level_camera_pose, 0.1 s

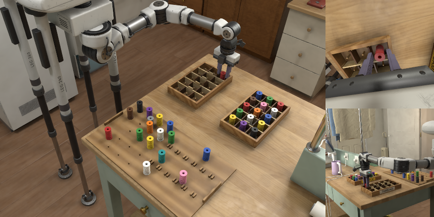R 292 918 1220, -1 100 0, 73 1 -69, 35. Base. Camera 1874, 1 69 73, 100 -1 0
R573730555499600500573501431035 B500500500

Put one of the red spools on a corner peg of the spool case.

R573729555
